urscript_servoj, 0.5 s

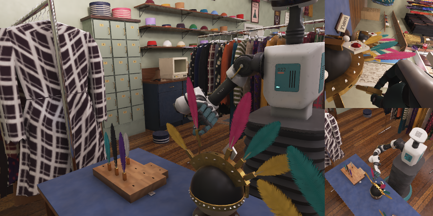R joints 4 43 121 -103 41 93, 470 -157 271, 88 8 -47, 5 96 26, 0, tips 15 36 124, 17 58 126, 7 45 65, -10 42 57, -22 41 52. Torso joints 332. Base. Camera 1055 232 506, -72 -67 -21, -67 74 -5
servoj([0.0737, 0.7466, 2.1053, -1.7979, 0.7116, 1.6196])
rq_move(255)
set_thumb([0.015, 0.036, 0.124])
set_index([0.017, 0.058, 0.126])
set_middle([0.007, 0.045, 0.065])
set_ring([-0.010, 0.042, 0.057])
set_little([-0.022, 0.041, 0.052])
set_torso([0.332])
set_base([0.000, 0.000, 0.0000])

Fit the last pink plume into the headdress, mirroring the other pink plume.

servoj([0.1710, 0.5330, 2.0993, -1.9977, 0.8609, 1.6987])
set_thumb([0.017, 0.044, 0.122])
set_index([0.018, 0.050, 0.123])
set_ring([-0.011, 0.042, 0.057])
set_little([-0.021, 0.040, 0.053])
set_base([0.000, 0.000, 0.0001])
